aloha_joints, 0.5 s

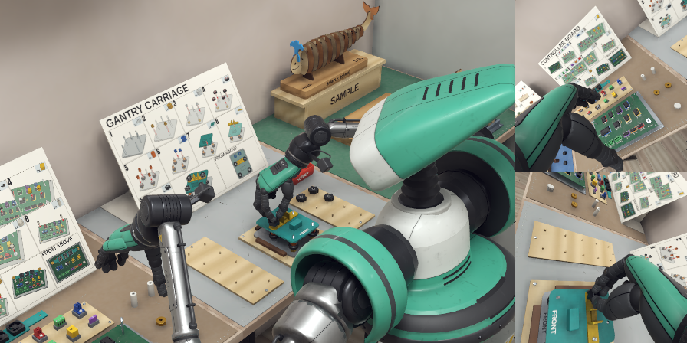R joints 79 57 -73 111 85 -59 -9, 490 -114 928, 0 -1 -100, 50 86 -1, 2, tips 15 38 123, 23 54 125, 6 57 124, -10 40 66, -22 39 60. L joints -12 73 61 131 85 -98 25, 363 380 1115, 0 0 -100, -100 0 0, 96, tips 15 12 123, 21 -106 124, 4 -106 125, -13 -107 122, -28 -104 102. Torso joints 237. Base. Camera -591 1088 2065, 58 -61 -53, -73 -68 -1
[-0.214, 1.268, 1.065, 2.280, 1.479, -1.714, 0.442, 1.00, 0.015, 0.012, 0.123, 0.021, -0.106, 0.124, 0.004, -0.106, 0.125, -0.013, -0.107, 0.122, -0.028, -0.104, 0.102, 1.372, 0.986, -1.270, 1.930, 1.492, -1.024, -0.157, 0.03, 0.015, 0.038, 0.123, 0.023, 0.054, 0.125, 0.006, 0.057, 0.124, -0.010, 0.040, 0.066, -0.022, 0.039, 0.060, 0.237, 0.000, 0.000, 0.000]

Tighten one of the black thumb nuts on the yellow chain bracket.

[-0.212, 1.269, 1.068, 2.280, 1.482, -1.717, 0.443, 1.00, 0.015, 0.012, 0.123, 0.021, -0.106, 0.124, 0.004, -0.106, 0.125, -0.013, -0.107, 0.122, -0.028, -0.104, 0.102, 1.422, 0.671, -1.234, 1.414, 1.957, -1.570, -1.372, 0.04, 0.015, 0.037, 0.125, 0.024, 0.056, 0.126, 0.006, 0.057, 0.125, -0.010, 0.040, 0.066, -0.021, 0.039, 0.060, 0.236, 0.000, 0.000, 0.000]
